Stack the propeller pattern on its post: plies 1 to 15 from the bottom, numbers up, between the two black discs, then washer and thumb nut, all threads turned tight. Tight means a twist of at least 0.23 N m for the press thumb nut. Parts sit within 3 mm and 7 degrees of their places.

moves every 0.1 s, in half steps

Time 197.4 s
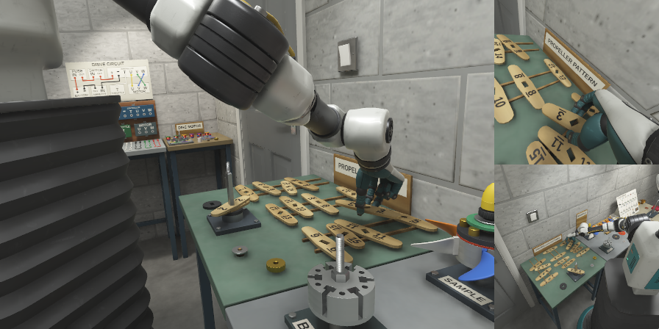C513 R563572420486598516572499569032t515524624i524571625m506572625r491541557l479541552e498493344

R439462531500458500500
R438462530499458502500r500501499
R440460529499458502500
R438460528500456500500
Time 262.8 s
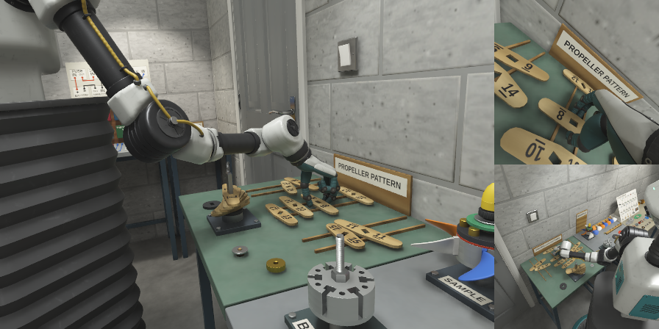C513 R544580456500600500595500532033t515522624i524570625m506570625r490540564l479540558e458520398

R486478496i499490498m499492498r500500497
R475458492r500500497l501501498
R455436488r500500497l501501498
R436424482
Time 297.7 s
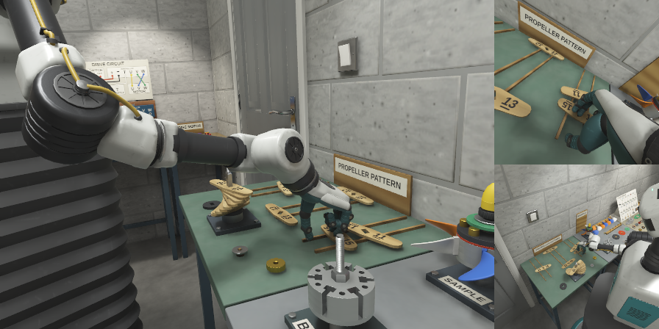C513 R535577404496599517595499530043t515518624i524575626m507575626r490541566l479540559e445507353

R523484507494492500500i500501500m500501500
R550490516489482495500
R579494524485474494500
R593498526482468492500
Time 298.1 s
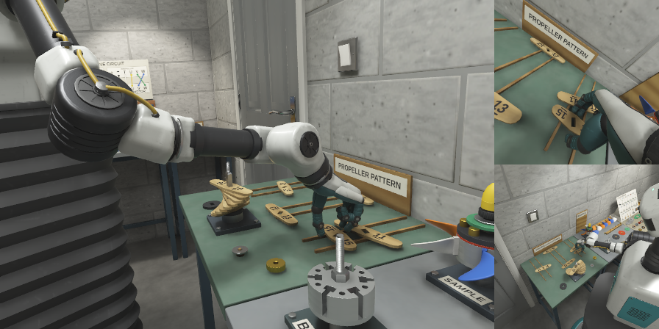C513 R541576405496599512593499537044t515517624i524576626m507576626r490541566l479540559e451509361

R587496525482472492500
R567496521486476492500
R534496512492486494500
R512494503
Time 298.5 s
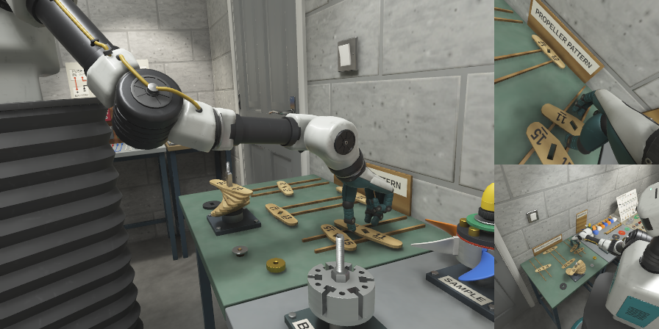C513 R557576409499600501585500553044t515517624i524576626m507576626r490541566l479540559e462508377

R498496499
hold
hold
hold
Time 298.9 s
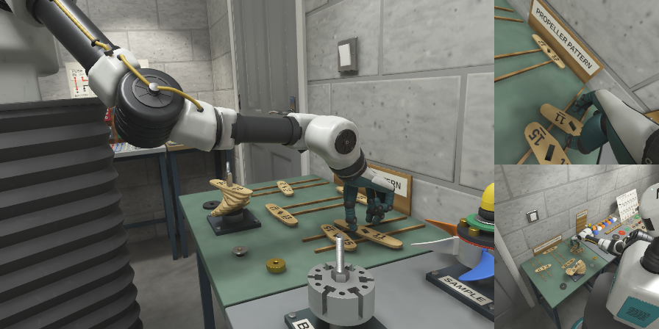C513 R558576409500600500584500554044t515517624i524576626m507576626r490541566l479540559e462508377

hold
hold
R496494498
hold
hold
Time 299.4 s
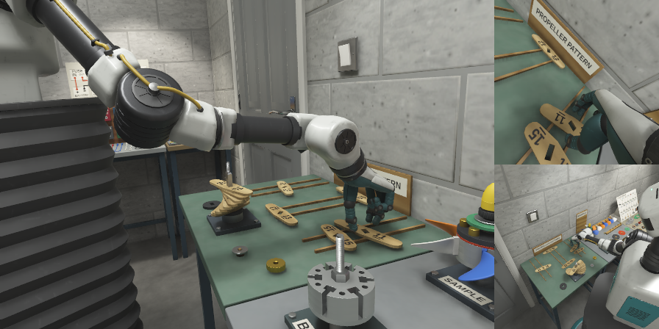C513 R558576409500600500584500554044t515517624i524576626m507576626r490541566l479540559e462508377

hold
R497502503
R497508503500498500500
R497512503
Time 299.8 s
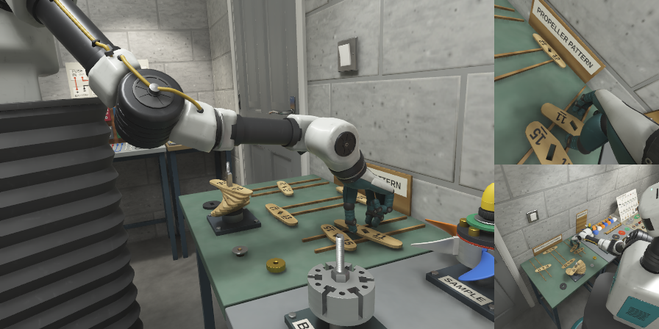C513 R558577409500600500584500554044t515517624i524576626m507576626r490541566l479540559e462508377

R498512499
R497508501
R498506499t500505500i500495500m500494500
hold
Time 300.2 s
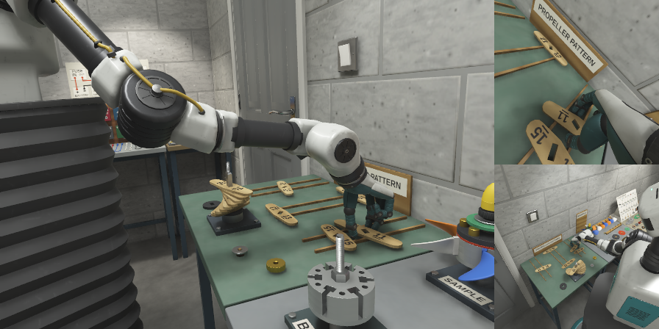C513 R558580409500600500584500555040t515519624i524574626m507573626r490541566l479540559e462509379

R497500501i500495500m500494500
Rt500504500i500494500m500494500
Rt500499500i500494500m500499500
Rt501500500i500499500m500498499
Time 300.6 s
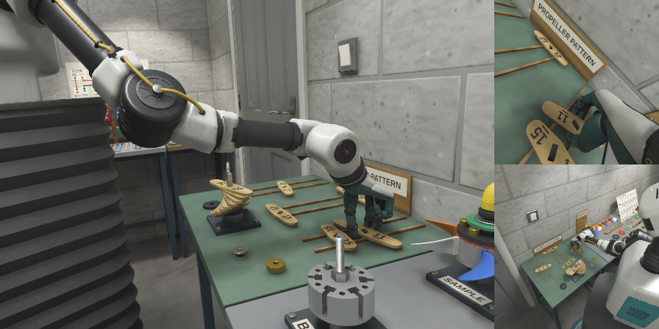C513 R558580409500600500584499555035t515520625i524569626m507570626r490541566l479540559e463509380

Rt501508499i499498499m499496498
Rt501516497i499496499m499493498r500500497l500500498
R490486502t501520495i499492498m499491497
R477468508500498500500r500500497l501500497
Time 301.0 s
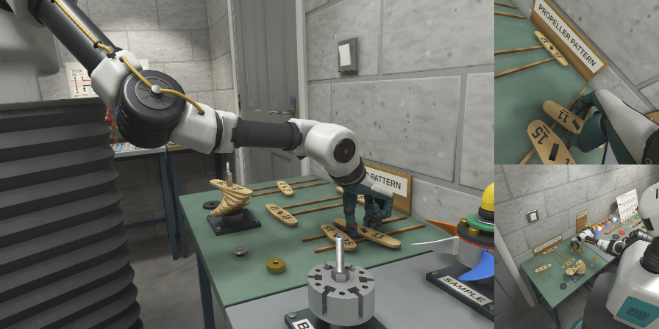C513 R557580410500600500584500555032t515522624i524569626m506570625r490541564l479540558e462509379

R459448515498496499500t501518496i499490498m500490497r500500497
R440430525498492499500l501501498
R422422532500490500500r500500497l500500498
R414420535502488501500
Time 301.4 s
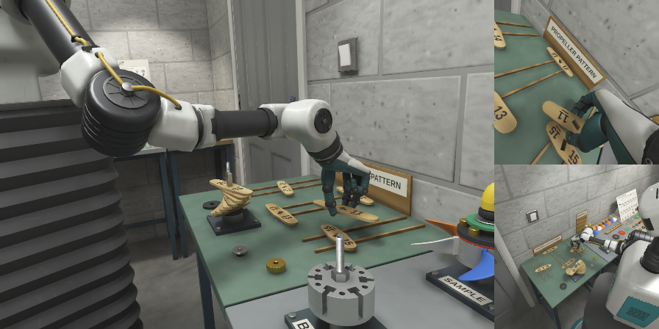C513 R545566414501600500581500559032t515522624i524568626m506569625r490540560l479540555e455509366

R413424537502488501500r500501497l500500498
R412428539502488501500
R411430541499490502500
R409434542499490502500r500501498l500501498
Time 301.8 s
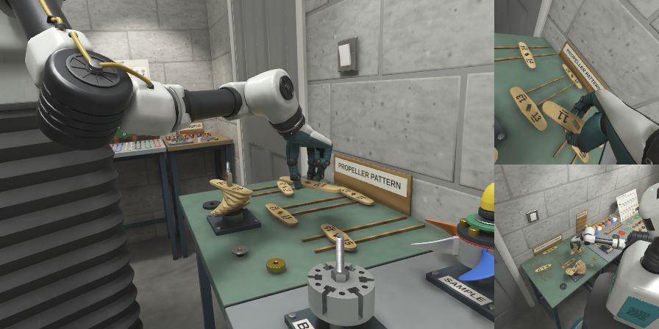C513 R528553421501600500576499565032t515522624i524568626m506569625r490541558l479540553e450503352

R408436544500490500500
R406442543502492501500
R403446546501492503500r500501499l500501499
R401452545501494503500
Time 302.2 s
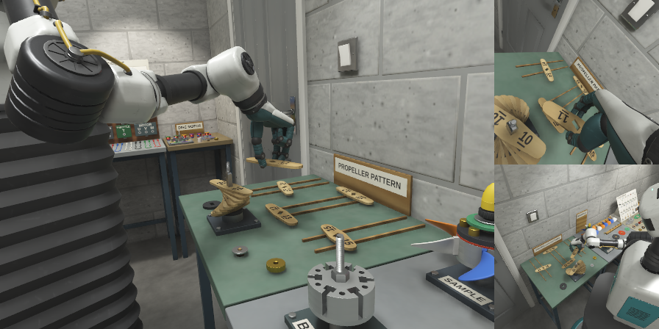C513 R510542429501600501573499569032t515522624i524568626m506569625r490542556l478542551e447500346

R398464546500492500500
R395476545500492500500
R405492541
R422506530499496502500
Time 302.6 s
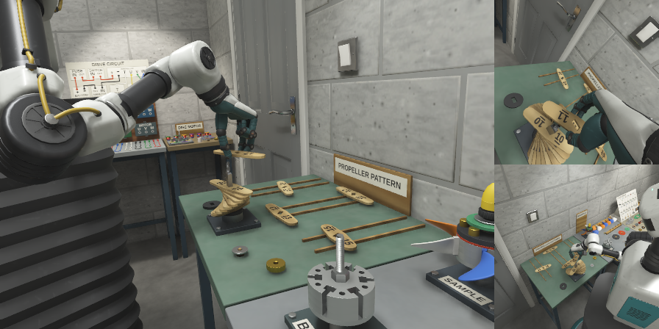C513 R491538437501600501570498571032t515522624i524568626m506569625r490543556l478542551e431515356

R448514520
R474510511
R492504503
hold
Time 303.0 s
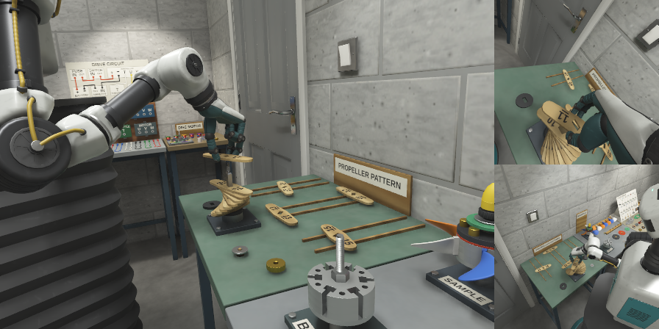C513 R486540438501600501569499572032t515522624i524568626m506569625r490543556l478542551e420522365

R499500502
hold
Rt500518495
hold
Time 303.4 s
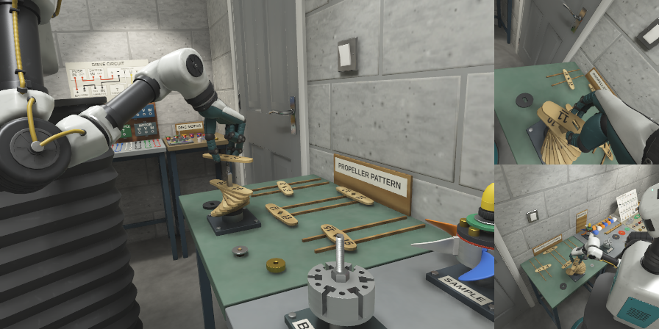C513 R486541438500600501569499572032t515522624i524568626m506569625r490543556l478542551e420522365

hold
R500498504
R502500505
hold
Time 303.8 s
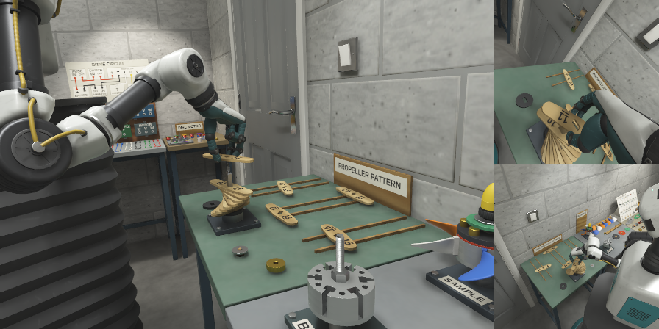C513 R486541438500600501570499572032t514522624i524568626m506569626r490543556l478542551e420522366

hold
hold
R498502504504502502500
R498508504506504502500
R499512502506502502500
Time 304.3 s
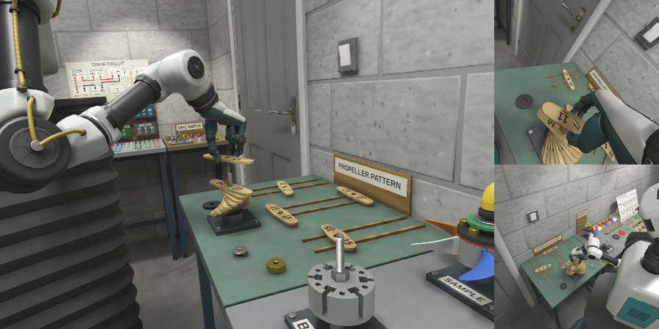C513 R486541439500600502570499571032t514522624i524568626m506569626r490543556l478542551e420521365

R499514502
R498524504t502519496
R498532504
R498530504
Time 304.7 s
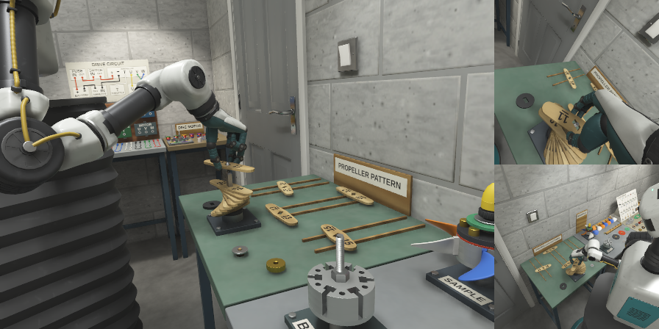C513 R486545439499600504570498571032t514522624i524568626m506569626r490543556l478542551e417522364

R499524502
R499520502
R499522502
R499530502
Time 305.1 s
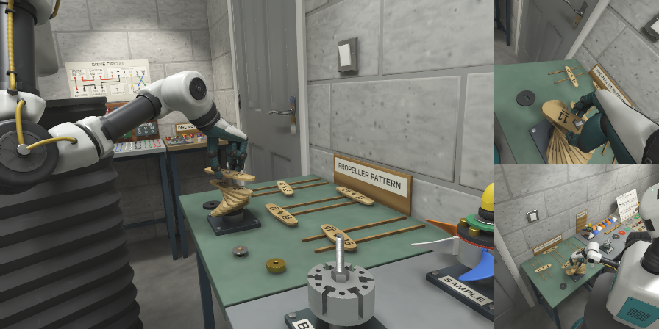C513 R486551439499600504570498571032t514522624i524568626m506569626r490543556l478542551e415522365

R498538504
R498530504
R498516504t502514497i499493498m500493498
Rt501505499i500498499m500498499
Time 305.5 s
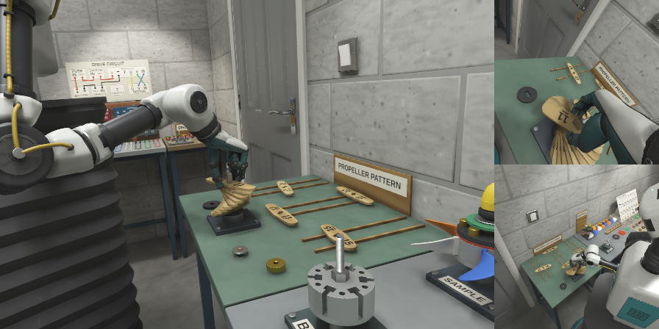C513 R486557439499600504570498571032t514522624i524568626m506569626r490543556l478542551e412523367

R499498502t500499500i500501500m500501500
Rt500497500i500503500m500503500
Rt500495500i500505500m500505500
Rt501494500i500509500m500507500r500500503l500498504
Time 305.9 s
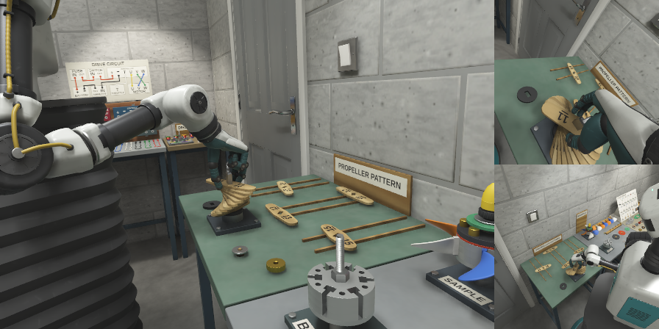C513 R486557439499600504570498571038t514519624i524571626m506573626r490543556l478542551e412523366

Rt501497500i500506500m500505500r500499504l500499503
Rt501500500m500502500r500498507l501498506
R502486501500504500500r500499504l501500503
R505466498500512500500r499501503l500500503
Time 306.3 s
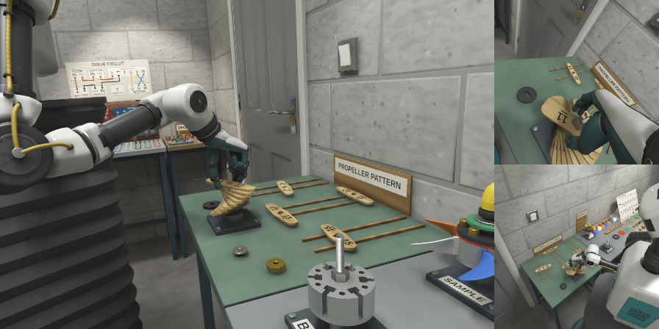C513 R486556439499600504571498570046t515517624i524577626m507577626r490541563l479540556e412523366

R511450494500524500500r500500502l500500502
R518446488502534501500r500500502
R520452484502540501500
R520458482501542503500i500499500r500499501l500500501
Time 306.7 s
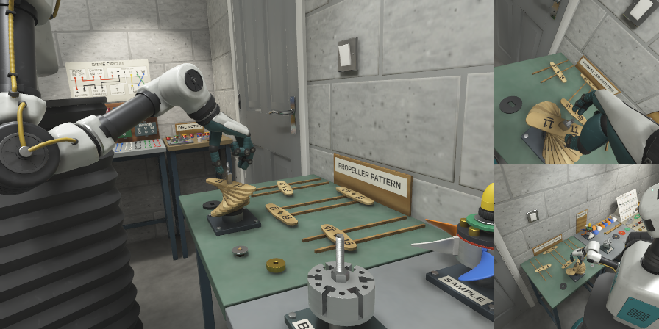C513 R490546436500600506585497552046t515517624i524577626m507577626r490541565l478540558e415523367

R520462482501544503500r500499501
R525462482502544501500
R527460481502540501500r500500501l501499501
R528458479502532501500
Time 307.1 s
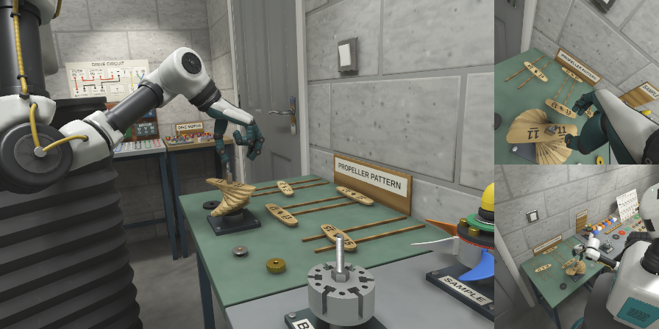C513 R494540432500600507596498529045t515517624i524577626m507577626r490540566l478540559e418524370

R525466482500522500500
R513482490500512500500
hold
R498496504
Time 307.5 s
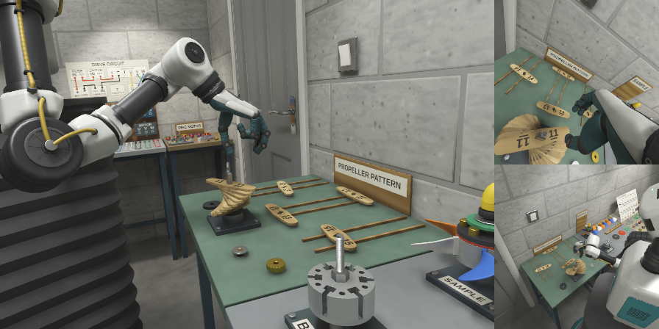C513 R497536429500600508598498519045t515517624i524577626m507577626r490540566l479539560e423522367

hold
B500500501
B501500508
B502500521
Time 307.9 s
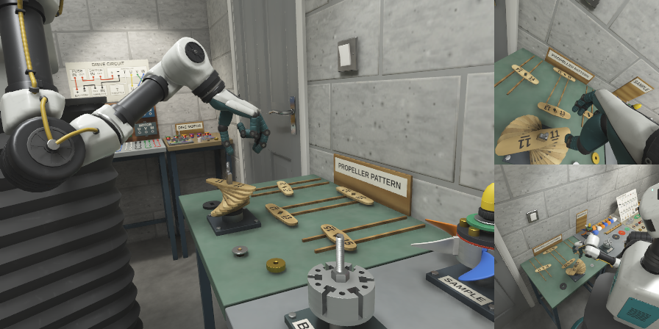C513 R497536431501600508598498520045t515517624i524577626m507577626r490540566l479539560e424522368

B504499537
B505499552
B506499563
B506499571
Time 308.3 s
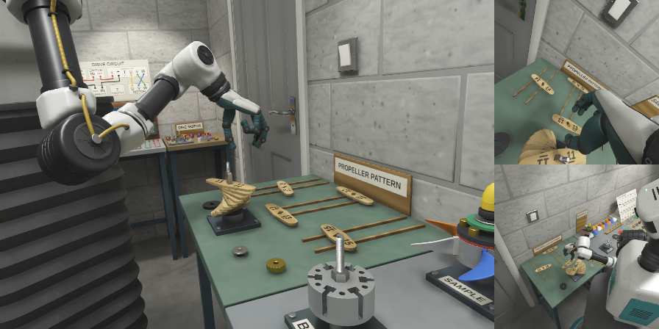C513 R498536451499600508594498535045t515517624i524577626m507577626r490540566l479539560e434522376

B507499575
R497498503 B507499576
B507499572
B506499565
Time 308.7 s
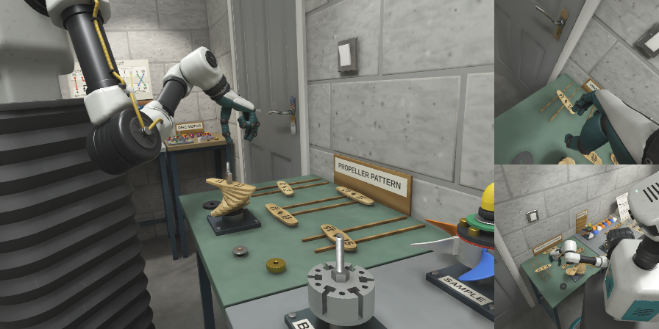C513 R493536477498600507584498554045t515517624i524577626m507577626r490540566l479539560e446522390

B506499556
B504499543
B503499528
hold
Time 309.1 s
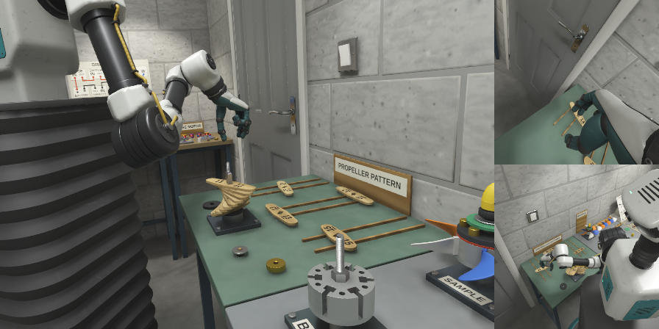C513 R488536490497600507578498563045t515517624i524577626m507577626r490540566l479539560e452522401

hold
hold
hold
hold
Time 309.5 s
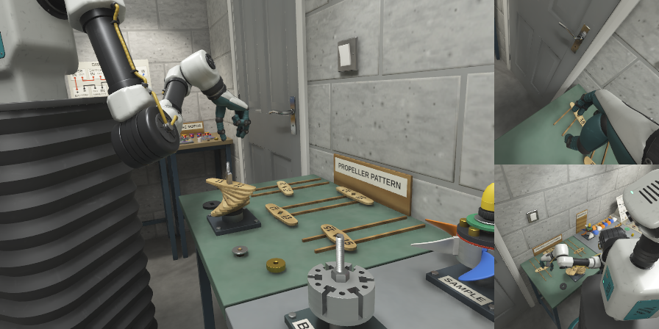C513 R488536490497600507578498563045t515517624i524577626m507577626r490540566l479539560e452522401

hold
R513506499500508500500t500501500i500499500m500499500
R531514493500518500500t500506500i500497500m500496499r500500499l500500499
R552524489502528501500t500501500i500499500m500499500r500499500l500501500
